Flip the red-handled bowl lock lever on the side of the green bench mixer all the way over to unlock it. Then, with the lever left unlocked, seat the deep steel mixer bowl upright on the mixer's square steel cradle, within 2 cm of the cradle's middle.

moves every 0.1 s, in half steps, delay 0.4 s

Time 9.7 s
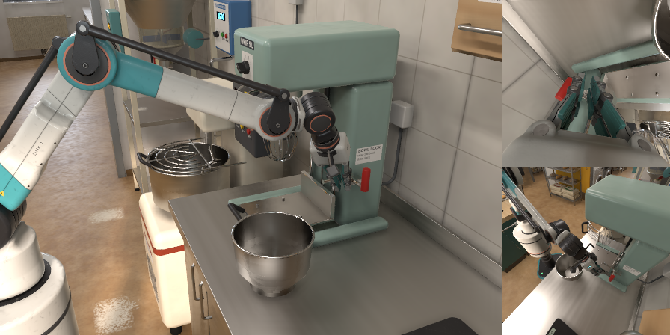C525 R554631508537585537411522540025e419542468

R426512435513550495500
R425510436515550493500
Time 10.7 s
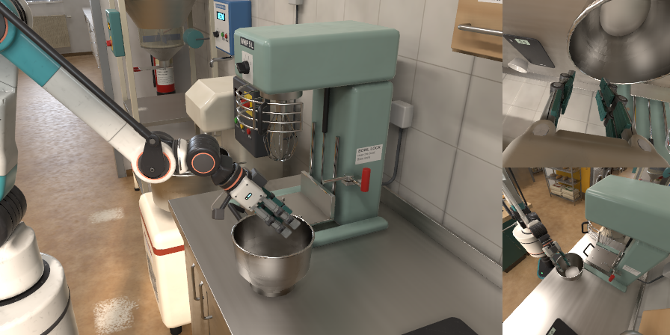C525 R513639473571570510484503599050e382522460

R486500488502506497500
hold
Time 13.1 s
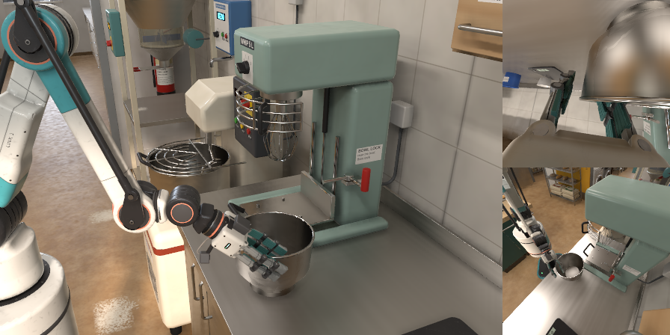C525 R510660463579561501506491599050e402530460

R498498499500500500460
R497496501500500500460
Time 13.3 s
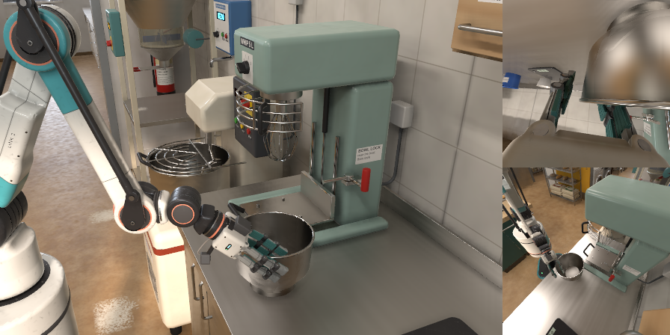C525 R510660463579561501506491599050e403531460

hold
R497496498500500500465
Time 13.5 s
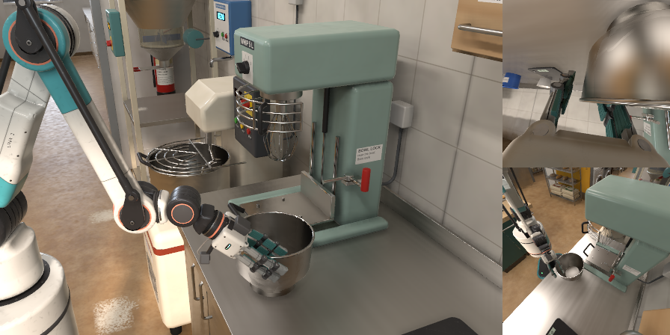C525 R510660463579561501506491599050e403531460

hold
hold
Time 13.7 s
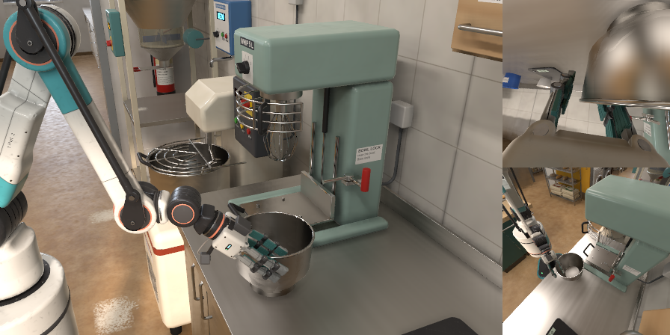C525 R510660463579561501506491599044e403531460

hold
R497492501
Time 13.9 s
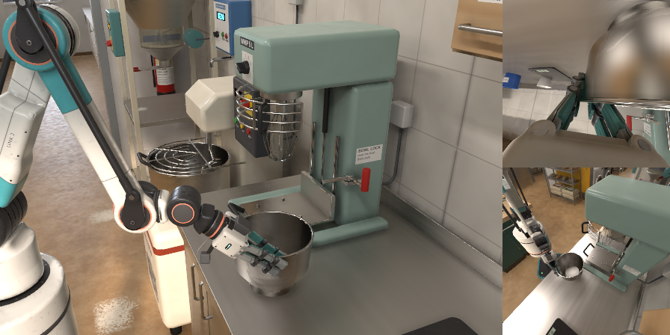C525 R510660463579562501506492599014e402531460

R497470501
R497444501
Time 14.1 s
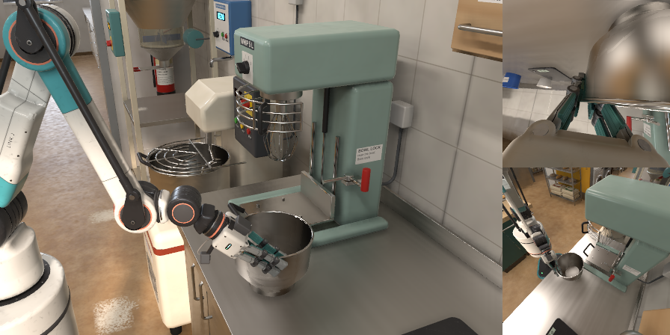C525 R510660463579562500506492600013e402531460

R494434498
R494438498
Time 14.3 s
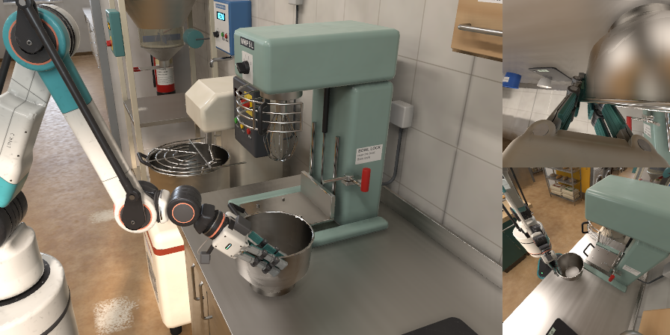C525 R510660463579562500506493600013e402531460

R497462501
hold
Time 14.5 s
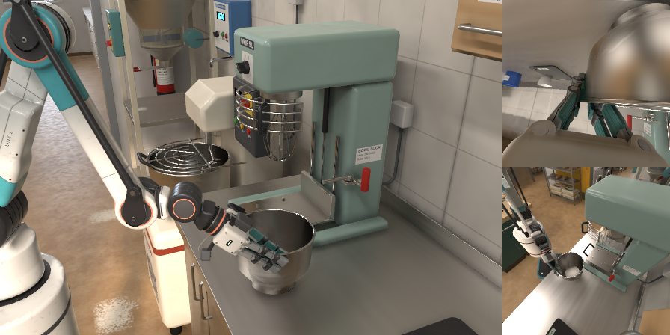C525 R510657463578562500506493600013e400529460

hold
hold
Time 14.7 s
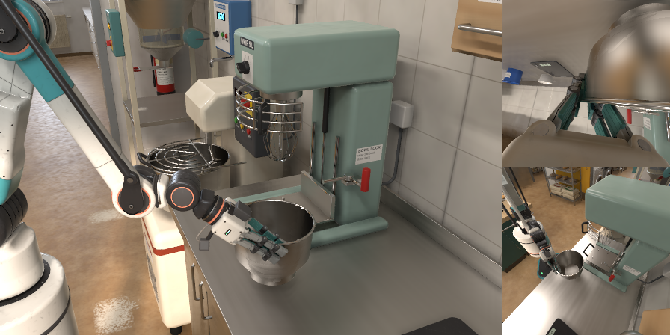C525 R510650463578562500506493600013e392526460

R492484526501506498500
R490472554497512501500
